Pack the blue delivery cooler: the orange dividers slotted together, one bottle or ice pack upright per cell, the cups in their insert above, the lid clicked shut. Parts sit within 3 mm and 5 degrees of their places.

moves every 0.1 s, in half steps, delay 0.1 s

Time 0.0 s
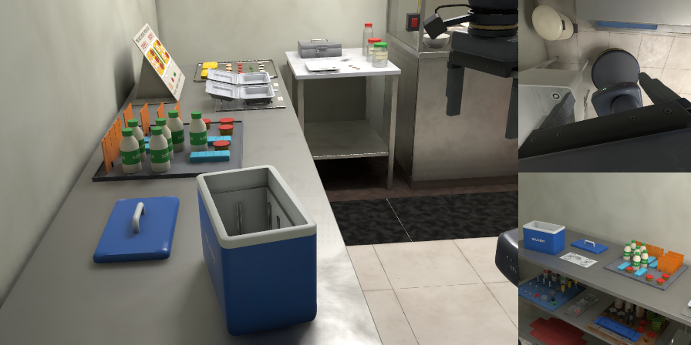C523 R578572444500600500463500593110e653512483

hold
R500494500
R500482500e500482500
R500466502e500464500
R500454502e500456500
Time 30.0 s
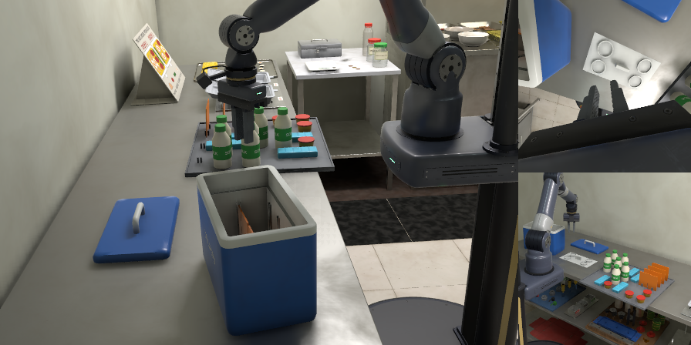C523 R488610549500600500441500581022e556505571

R495508609500540500500
R497508610500540498500
R497506610502540500500
R495508609502540500500
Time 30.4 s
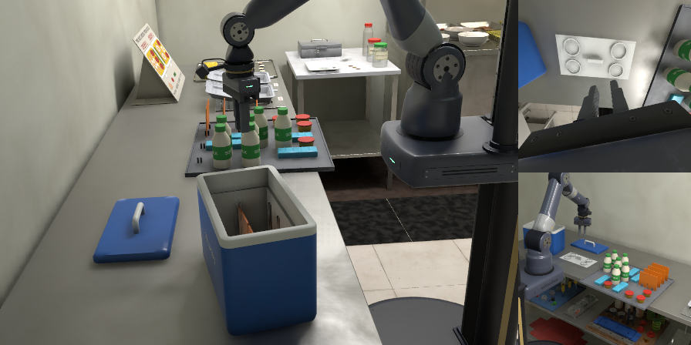C523 R487612573500600500468500595022e556504581

R495508607500540500500
R495510607500540500500
R497508612502540500500
R497508610502540500500
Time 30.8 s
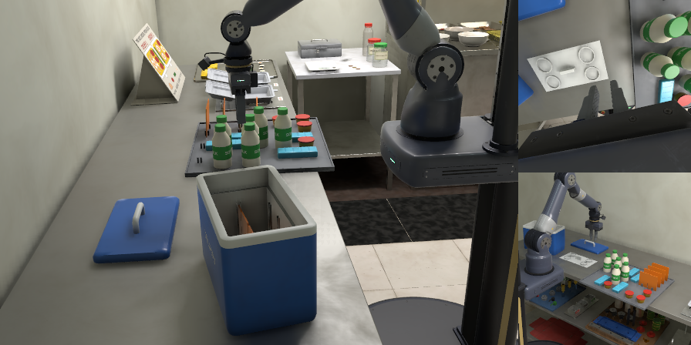C523 R486614596500600500498500600022e554505591

R497510610500540500500
R497510610500540500500
R497510608502540500500
R495510607502542500500
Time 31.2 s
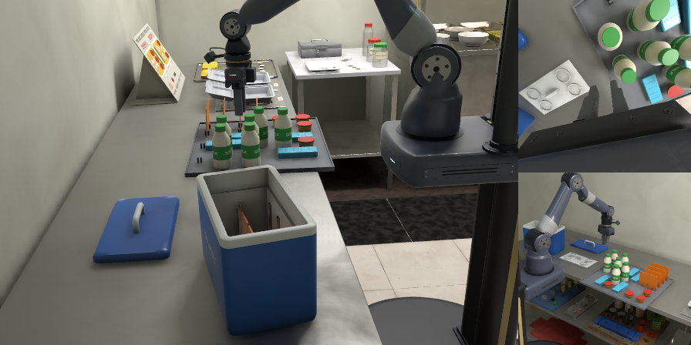C523 R485617619500600500528500596022e551508601

R495510607500542500500
R495510609500542500500
R497508608502542500500
R497510608502542500500
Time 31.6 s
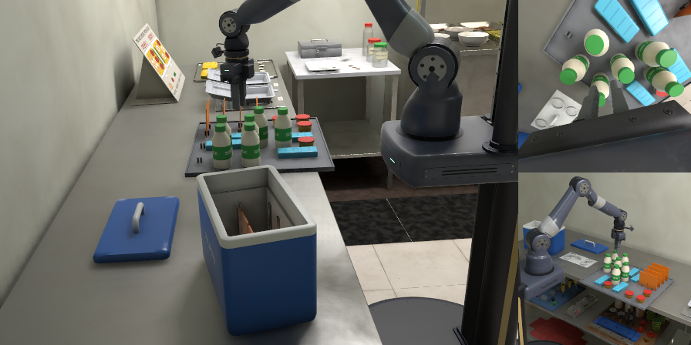C523 R484619643500600500556500583022e548514613

R497510608500544500500
R495510607500544500500
R495510607502544500500
R497512608502546500500
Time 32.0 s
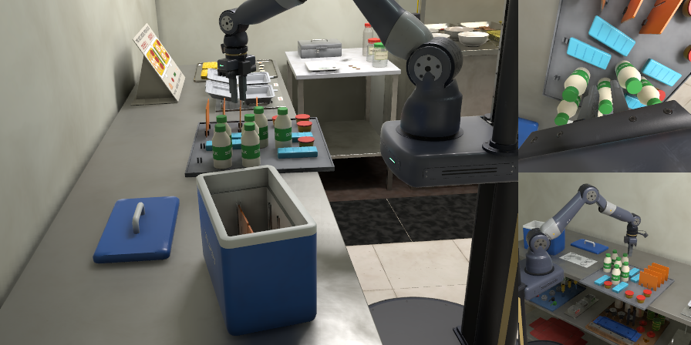C523 R483621666500600500580500560022e545523625

R498512606502548500500
R496512605500550500500
R497514602500552502500
R498516596502554502500
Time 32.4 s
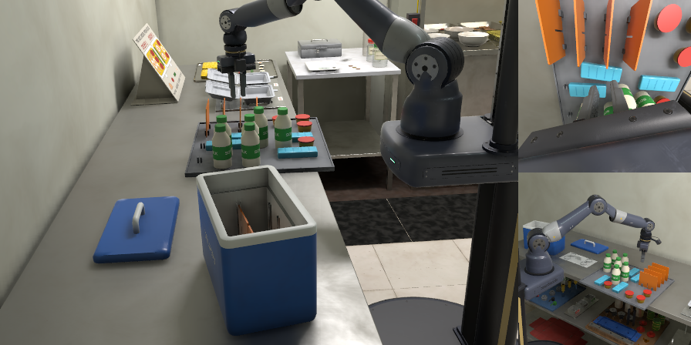C523 R482625689500600499597500526022e543538638

R498512567502546500500
R498510536502534500500
R499504514502518500500
hold
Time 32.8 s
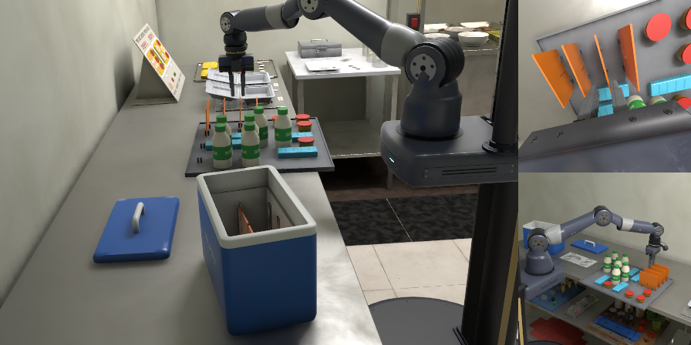C523 R481627699500600500600500500022e542548644

hold
hold
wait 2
R503498495
hold
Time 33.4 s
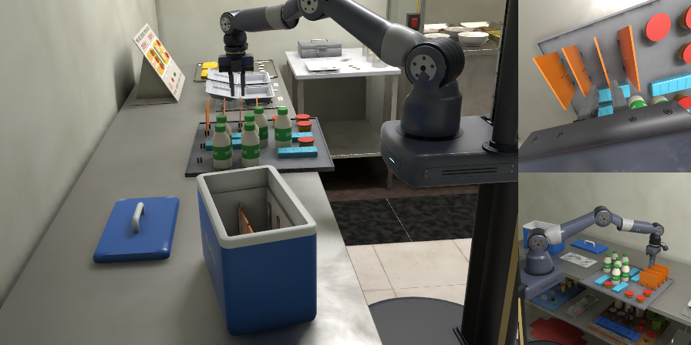C523 R481627699500600500600500500022e542547644

R501498496
R500498498
hold
R502500498
R503514497
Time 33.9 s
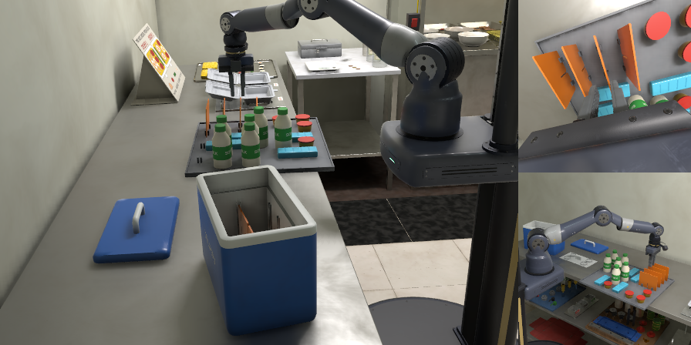C523 R481627699500600500600500500022e542547644

R502532492
R501540494
R501536496
R502522498
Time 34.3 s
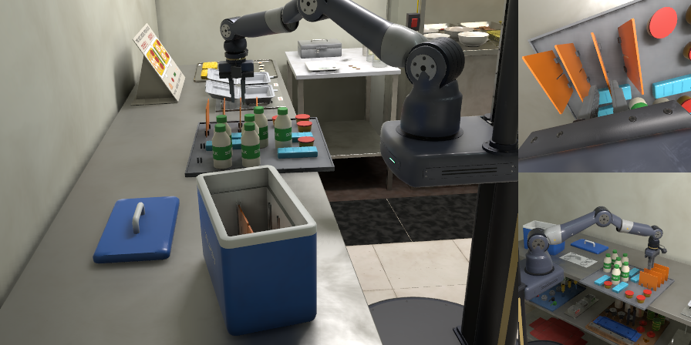C523 R481634698500600500600500500022e541550644

hold
hold
hold
R500498498500500500478
hold
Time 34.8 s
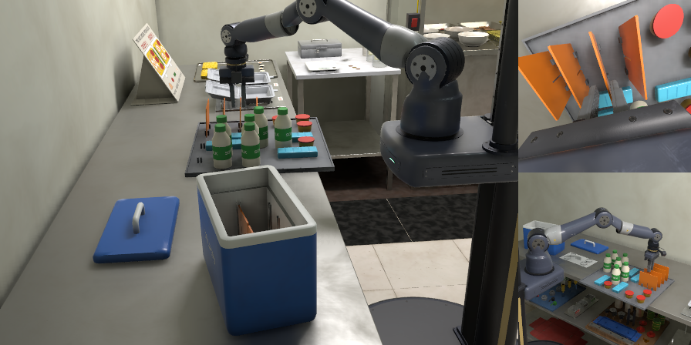C523 R481636698500600500600500500022e541550644

hold
hold
hold
hold
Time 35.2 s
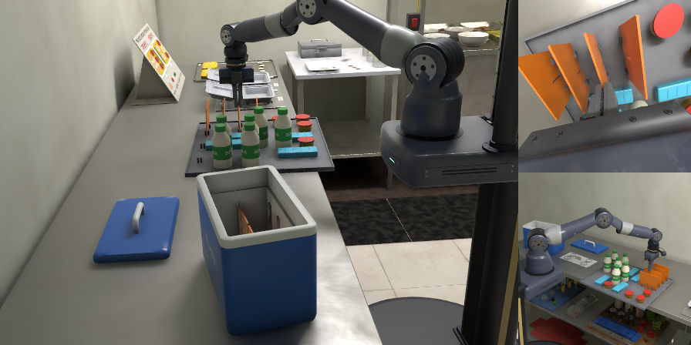C523 R481636698500600500600500500002e541550644

R502486500
R502462500
R503434497500496500500
R503412488500488500500
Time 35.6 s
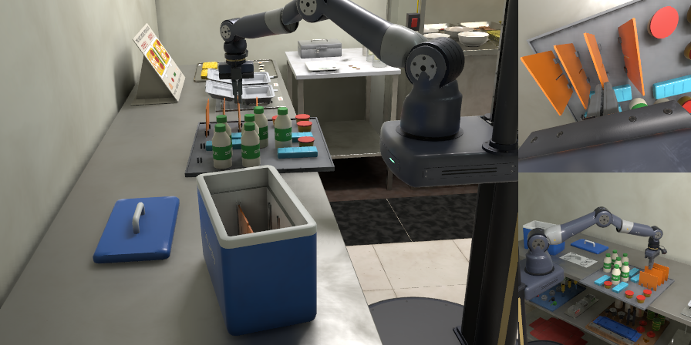C523 R481629698500600500600500501002e542547643

R503400474500480500500
R506402452500476500500
R506416432500474500500
R507434411500472500500
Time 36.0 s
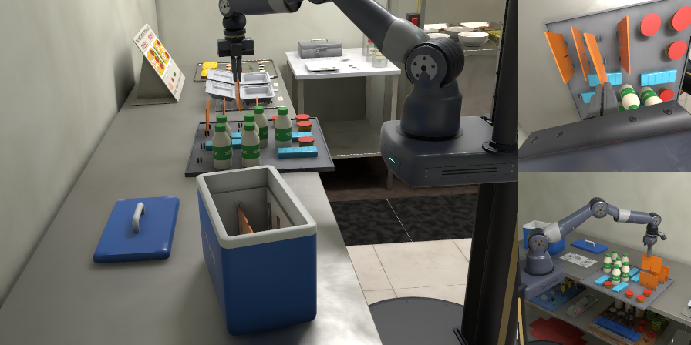C523 R482609688500600500598500518002e546532636

R509454400498474500500
R510468394498476500500
R509480390500476500500
R508486387500476500500
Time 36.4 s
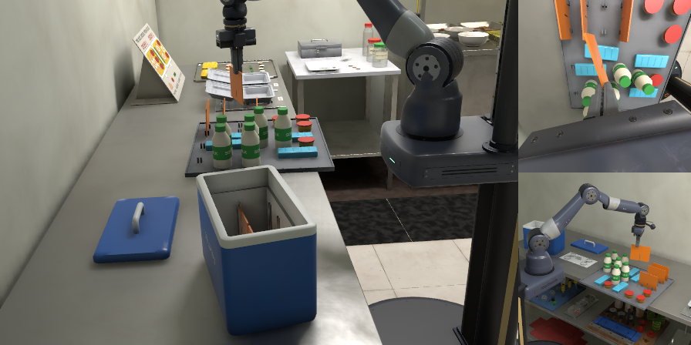C523 R483602666500600500593500536002e551516622

R508488387498478500500
R509488390498478500500
R509488390500478500500
R509486390500478500500
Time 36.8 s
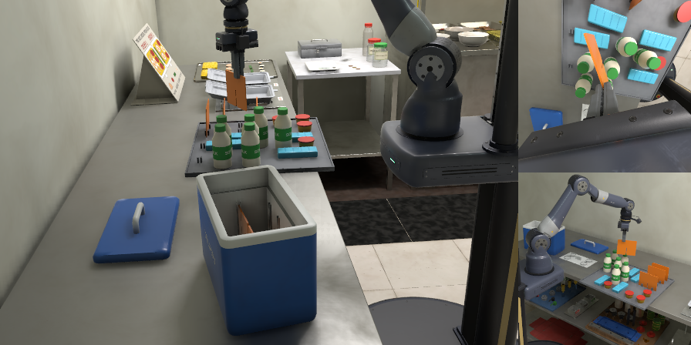C523 R485599642500600500586500551002e556507609

R510486388500476500500
R509488390498476500500
R509488390498478500500
R509488390498478500500
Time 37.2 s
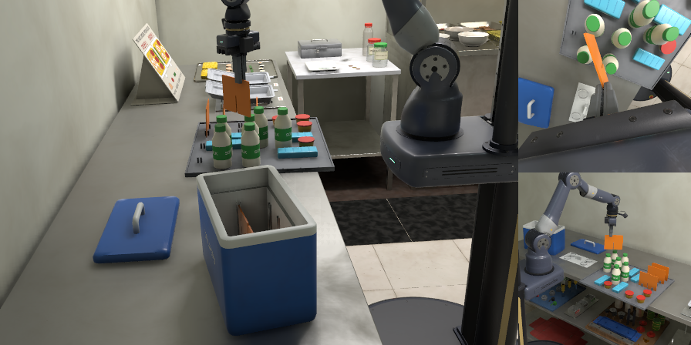C523 R486597618500600500575500566002e560502598

R509488390500478500500
R509488390500478500500
R509488390498478500500
R509488390498476500500
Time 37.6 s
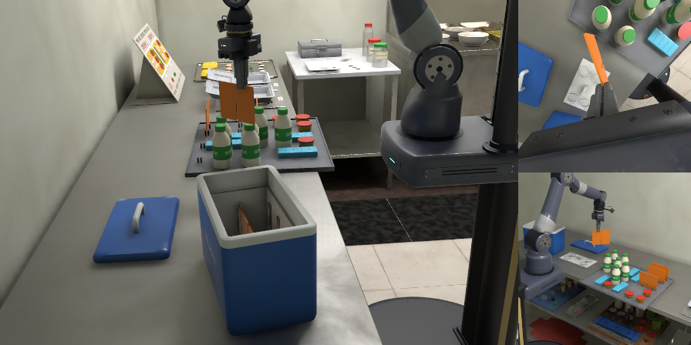C523 R488594594500600500563500577002e564499589

R509490391498476500500
R509488391498478500500
R509488391500478502500
R509488390500478502500
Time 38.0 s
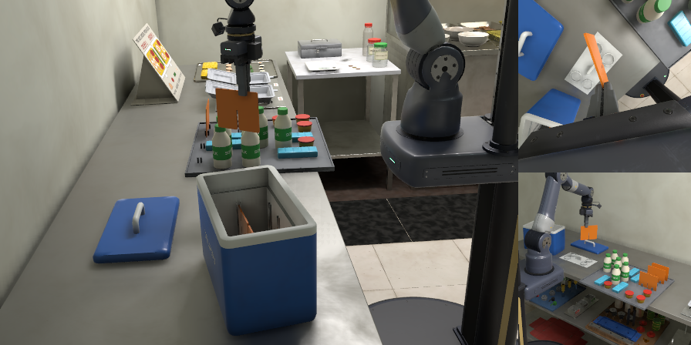C523 R490592570500600500549500587002e566498581

R510488388498478500500
R509488391498478500500
R509488391498476500500
R509488391500476500500
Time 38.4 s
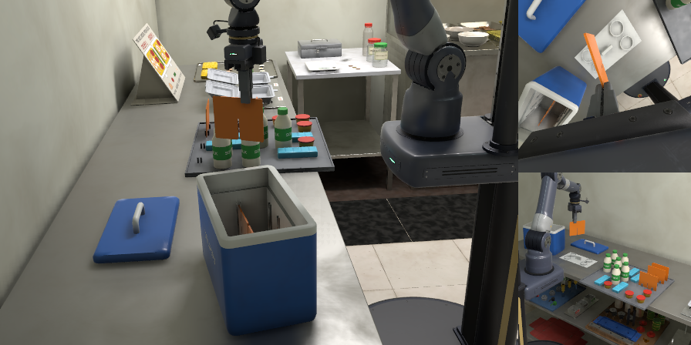C523 R491590546500600500533500594002e565500572

R509490391500478500500
R509488390498478500500
R509488390498478500500
R509488391498478502500
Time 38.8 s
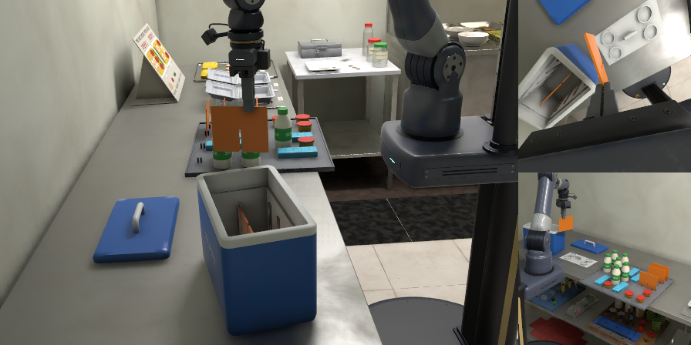C523 R493588522500600500517500599002e563504562

R509490391498476502500
R509490391500474500500
R509492393500472500500
R509496402498468500500
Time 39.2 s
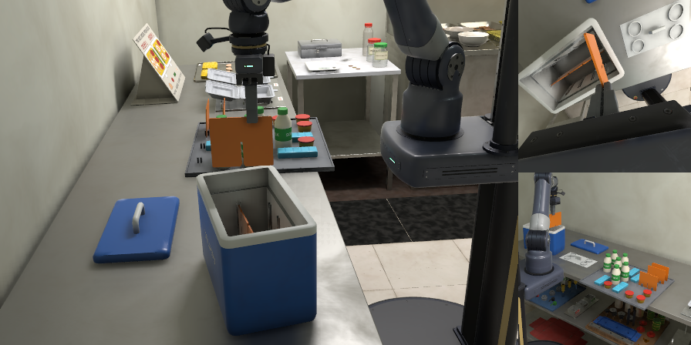C523 R494586498500600500498500600002e559511550

R509502420498468500500
R506506452500474500500
R503506478500480502500
hold
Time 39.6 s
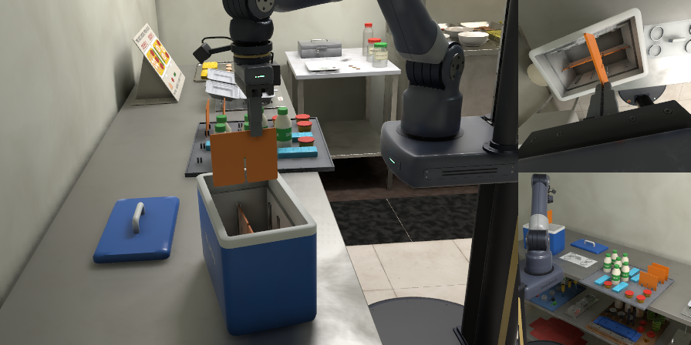C523 R495587485500600500478500597002e557517542

hold
hold
R502498502
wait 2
R501498504
R503498507
hold
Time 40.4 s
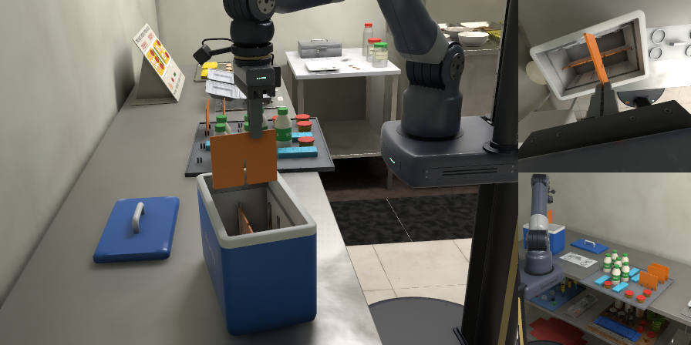C523 R495587485500600500477500597002e557516543

hold
hold
R495498503502500490500
R489500504504500482500
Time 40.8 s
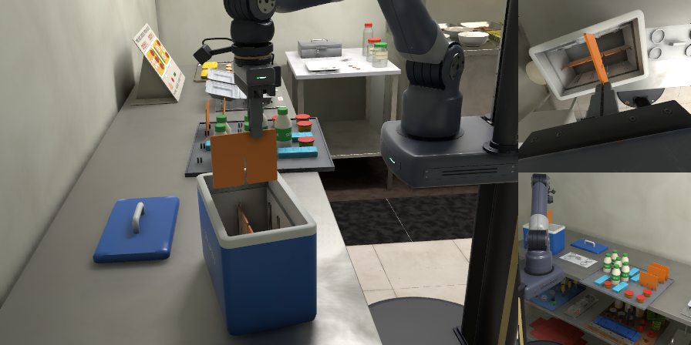C523 R495587486502600501477500597002e556518542

R489518506503500484500
R497536503502500490500
R502542502
R503540503
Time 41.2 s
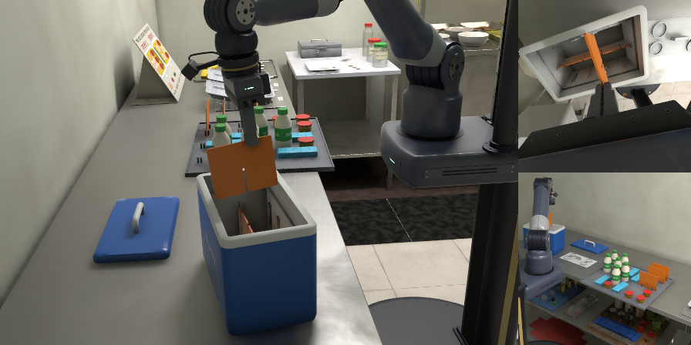C523 R494594486511599503477500597002e551524540

R503532505500500500500
R503524503
R496514501
R492508500
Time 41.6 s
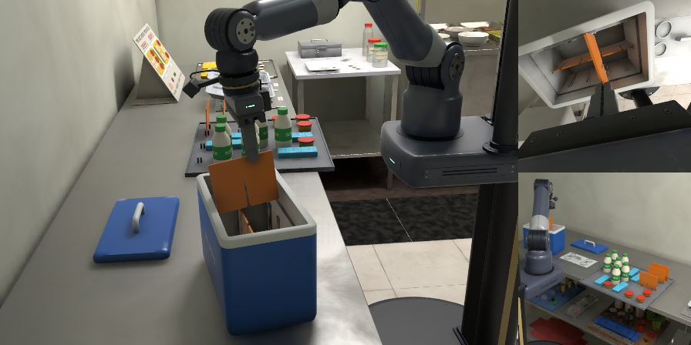C523 R493600486511599503477500597002e550525539

R498506502499500506500
R506506501497500512500
R510514502494500517500
R509520504494500517500
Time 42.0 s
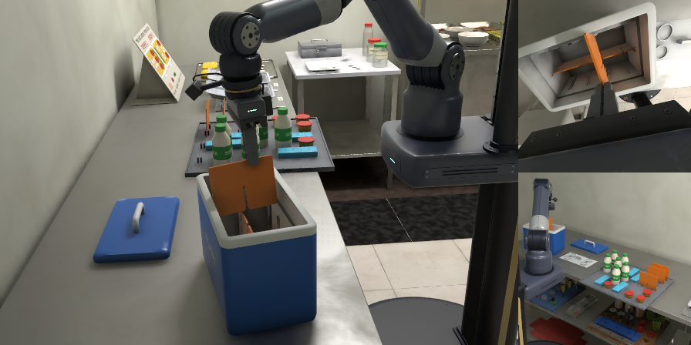C523 R494602486505600501477500597002e553522540

R509520504497500512500
R505520503
R503524503
R503528503
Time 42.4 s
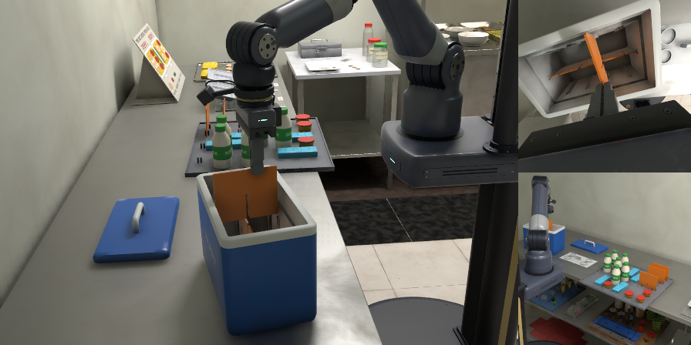C523 R495607487500600500477500597002e555520541

R502534502
R502542502
R502550502
R502558502
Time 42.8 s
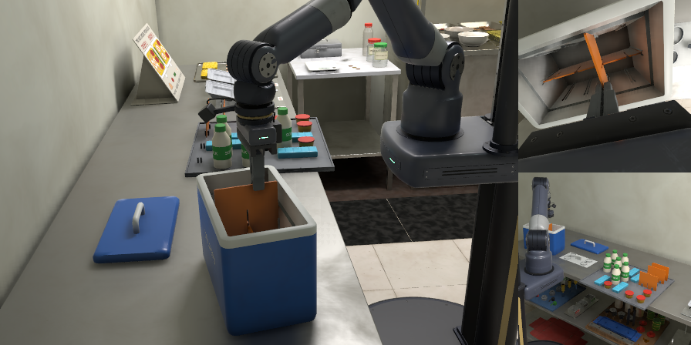C523 R495616487500600500477500597002e553523539

R502564502
R502562502
R502556502
R502548502
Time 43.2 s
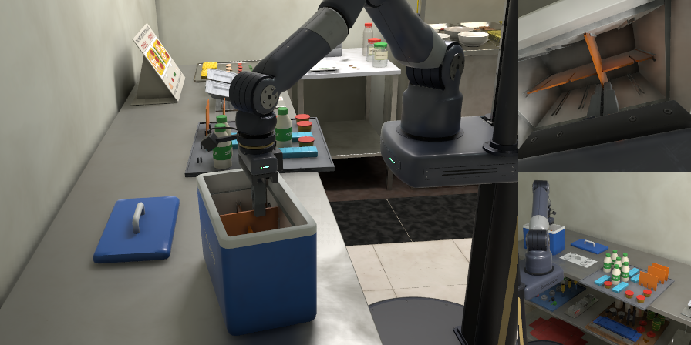C523 R496630487500600500477500597002e550528536

R502528502
hold
hold
R502498502500500500520
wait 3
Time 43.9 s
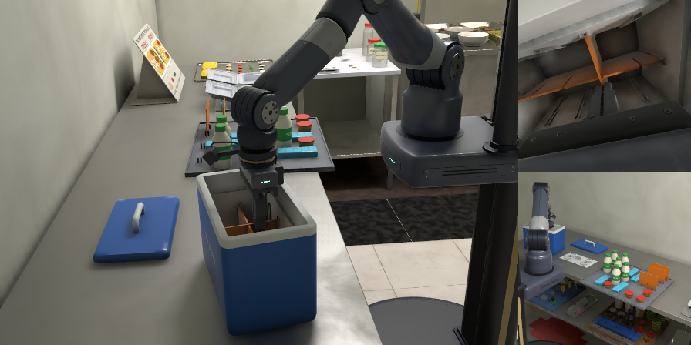C523 R496633487500600500477500597002e549530535

hold
hold
hold
hold
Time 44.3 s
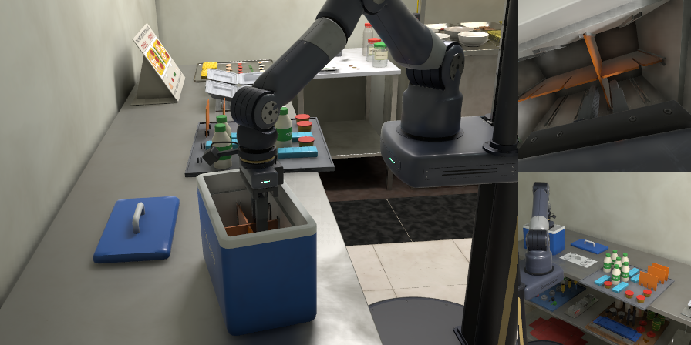C523 R496633487500600500477500597022e549530535

R502494502
R500472502
R500446502
R502430502
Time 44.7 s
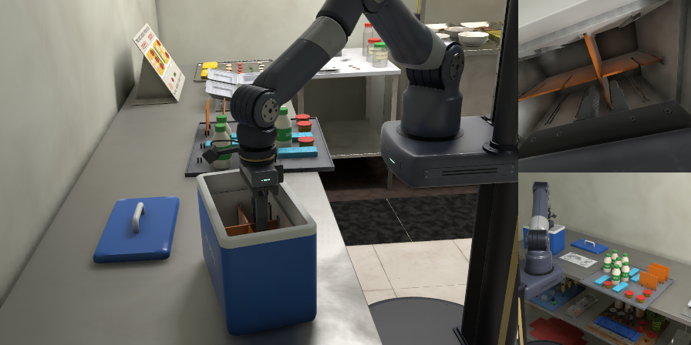C523 R495630487500600500477500597022e550528537

R502424502
R503426503
R502428511500504500500
R501446541500516500500
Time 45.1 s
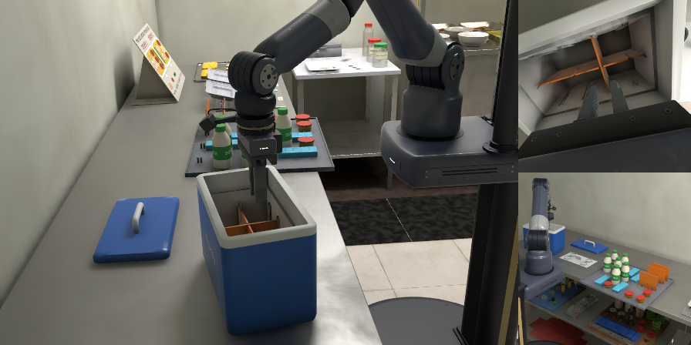C523 R496614487500600500477500597022e554521540

R500464576500528500500
R501482598500532500500
R501492609500532500500
R501498611500530500500
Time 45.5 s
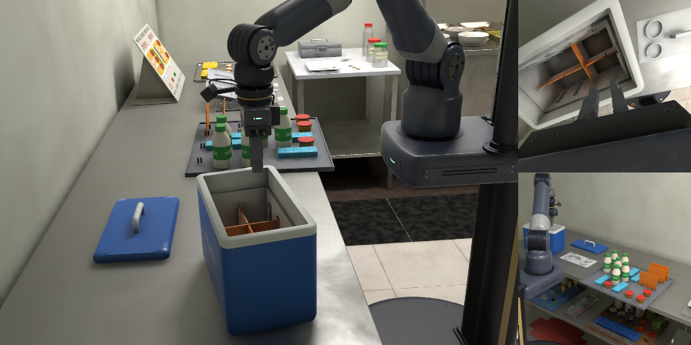C523 R495608503499600500497500600022e557511551

R499500610500526500500
R501502611500526500500
R501504611500526500500
R501504611500524498500
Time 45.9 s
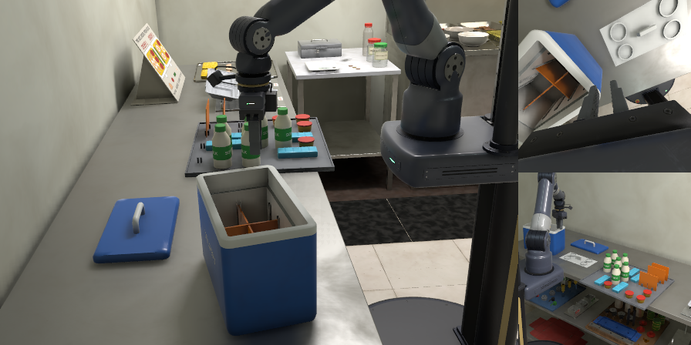C523 R495608527499600500518501598022e560505563

R499504610500524498500
R501506611502524500500
R501508611502524500500
R501506609500522500500
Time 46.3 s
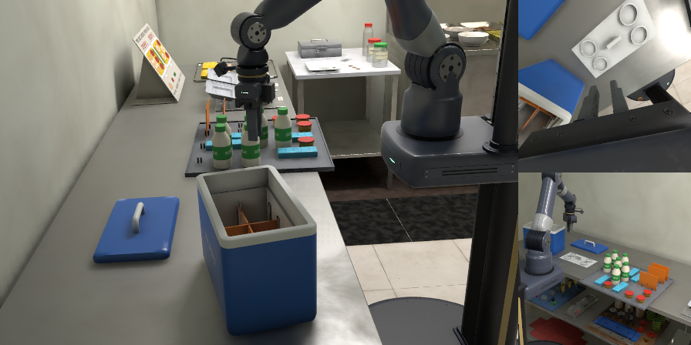C523 R495610551500600500535500594022e561502573

R501508609500522500500
R501508609502522500500
R499508610502522500500
R501508611500522500500
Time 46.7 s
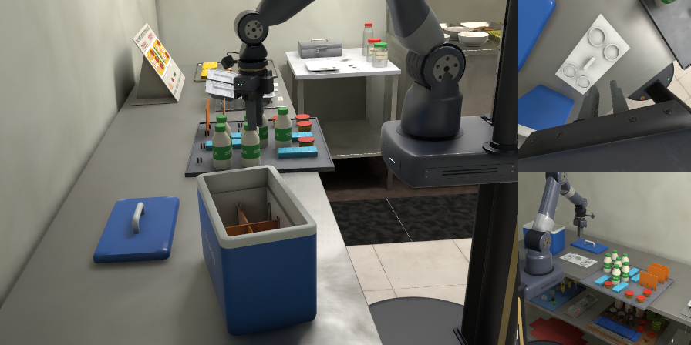C523 R495612574500600500550500586022e561501583

R501510611500522500500
R501510609502522500500
R500510606502522500500
R499510608502524500500
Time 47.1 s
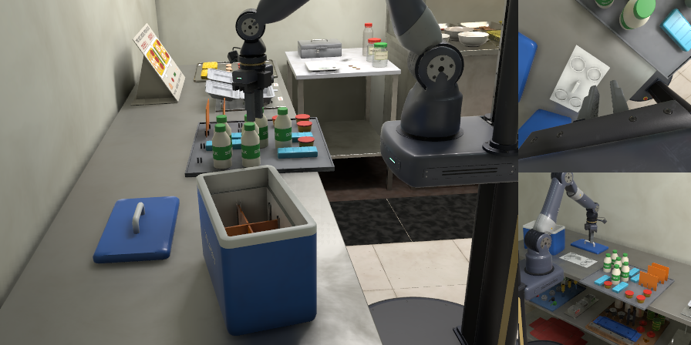C523 R495614597500600499564500577022e560502592

R501510611500524500500
R501510609500522500500
R501510609502522500500
R501510609502522500500
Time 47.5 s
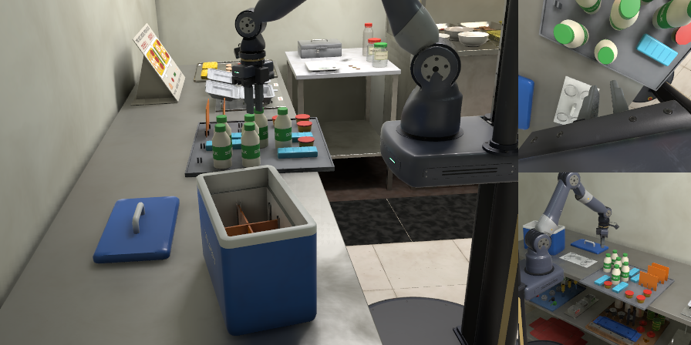C523 R495616621500600499576501565022e557505603

R501510609502524500500
R500512606500524500500
R500512606500524500500
R501512609502524500500
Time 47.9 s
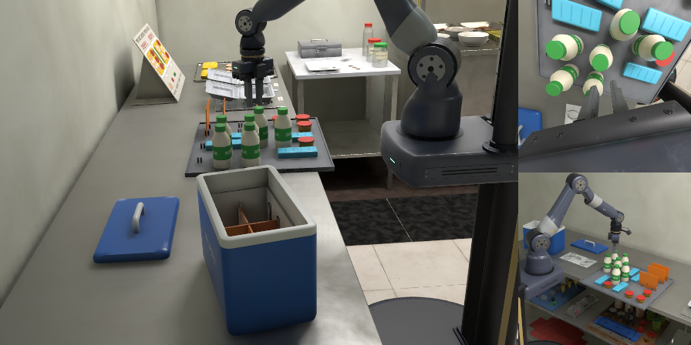C523 R495619644500600499587501550022e554510615

R501510609502524498500
R501510609502524500500
R501512609500524500500
R502514607500526500500
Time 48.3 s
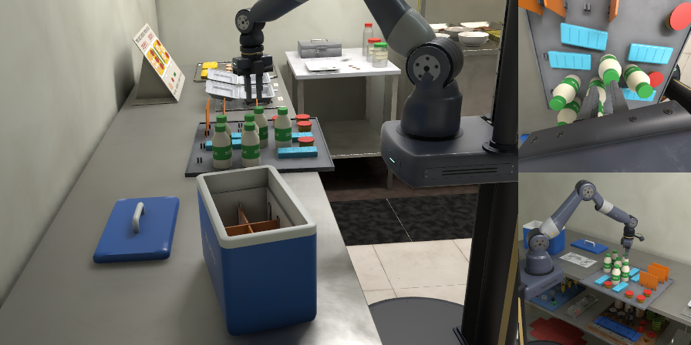C523 R495621668500600500594500534022e552518627

R500514606502528500500
R500514604502530500500
R501516600502530500500
R503516574502526500500
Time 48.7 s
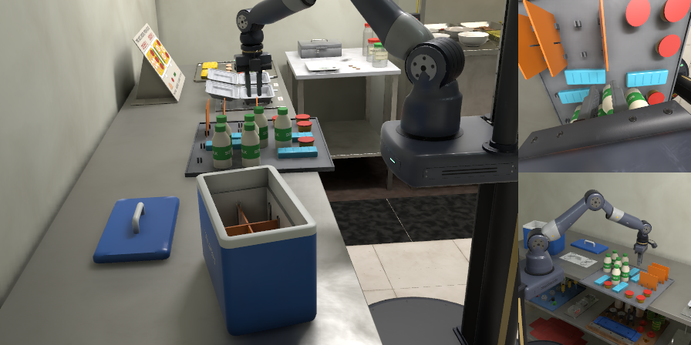C523 R495625691500600499599500513022e550531640

R501512543502522500500
R501504516
hold
hold
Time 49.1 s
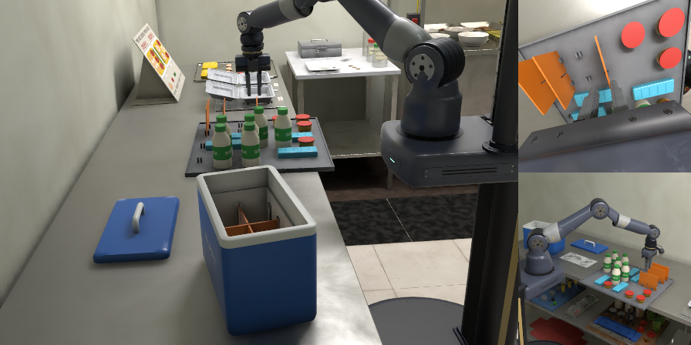C523 R495627699500600500600500500022e549536643

R500498498500500500500
hold
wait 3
R503498497
R503498495
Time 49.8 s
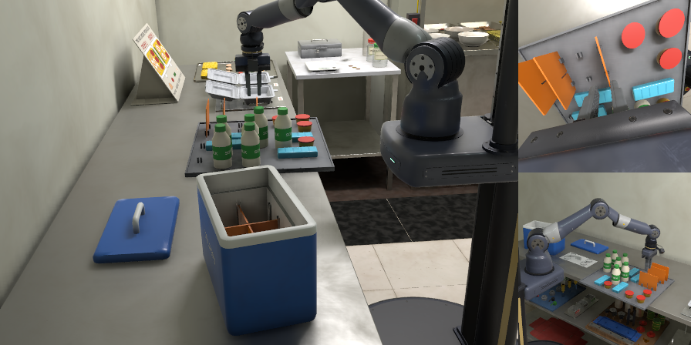C523 R495627699501600500600500500022e549536643

hold
hold
hold
R501516494
